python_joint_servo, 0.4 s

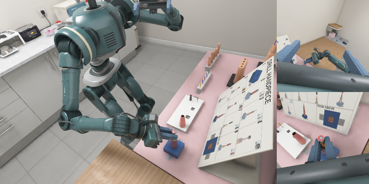R joints 9 41 4 102 -109 61 -33, 533 -323 913, 68 47 -56, 57 -82 1, 12. L joints 67 21 -38 130 -119 58 30, 370 -68 1274, 34 -94 -7, -94 -35 6, 110. Torso joints 393. Base. Camera 661 -654 1471, -44 60 -67, 87 46 -16
right.servo_j([0.149, 0.712, 0.069, 1.773, -1.909, 1.063, -0.575])
right.gripper.move(0.012)
left.servo_j([1.169, 0.370, -0.665, 2.263, -2.080, 1.014, 0.523])
left.gripper.move(0.110)
torso.move(0.393)
base.move(0.000, 0.000, 0.000)

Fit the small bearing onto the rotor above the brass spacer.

right.servo_j([0.163, 0.723, 0.057, 1.773, -1.918, 1.089, -0.547])
right.gripper.move(0.025)
